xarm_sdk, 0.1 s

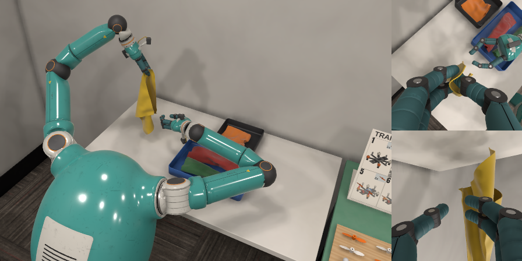R 520 19 155, 49 81 -31, -85 52 0, 22, tips 0 -20 145, 12 19 147, -12 19 147. L 535 126 346, 24 -37 -90, -76 -64 6, 0, tips 0 3 146, 12 -5 148, -12 -2 146. Base. Camera -632 -590 1163, 71 29 -64, 42 -91 5
right.set_servo_cartesian([520.2, 19.2, 155.0, -179.9, 71.8, -121.2])
right.set_gripper_position(151)
right.move_thumb(0.0, -20.2, 145.5)
right.move_index(11.5, 19.3, 146.8)
right.move_middle(-11.5, 19.3, 146.9)
left.set_servo_cartesian([535.1, 126.3, 345.9, 175.9, -26.1, -48.0])
left.set_gripper_position(0)
left.move_thumb(0.0, 2.5, 145.6)
left.move_index(11.5, -4.6, 147.6)
left.move_middle(-11.5, -1.7, 146.1)
base.move(0.0, 0.0, 0.0)

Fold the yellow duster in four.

right.set_servo_cartesian([522.0, 23.2, 154.0, -179.9, 71.7, -122.5])
right.set_gripper_position(149)
right.move_thumb(0.0, -20.6, 145.5)
right.move_index(11.5, 19.2, 146.8)
left.set_servo_cartesian([536.2, 126.2, 345.3, 176.0, -26.2, -46.6])
left.move_thumb(0.0, -23.6, 128.1)
left.move_index(11.5, 19.5, 134.2)
left.move_middle(-11.5, 17.6, 134.8)
base.move(0.0, 0.1, 0.0)
